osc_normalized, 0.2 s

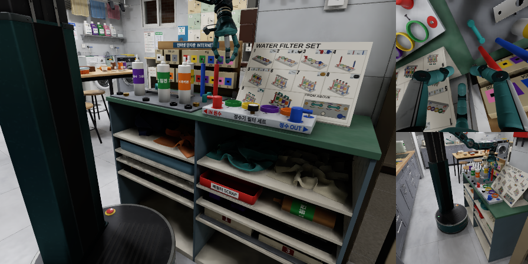R 441 363 956, 12 13 -98, -6 99 12, 38, tips 0 -27 152, 23 14 152, -23 14 152. Base. Camera 384 -621 983, -6 94 -35, 100 7 2

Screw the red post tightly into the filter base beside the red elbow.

[-0.033, 0.092, 0.060, -0.052, -0.042, 0.369, 0.49, 0.000, 0.000, 0.000, 0.000, 0.000, 0.000, 0.000, 0.000, 0.000, 0.000, 0.000, 0.000]
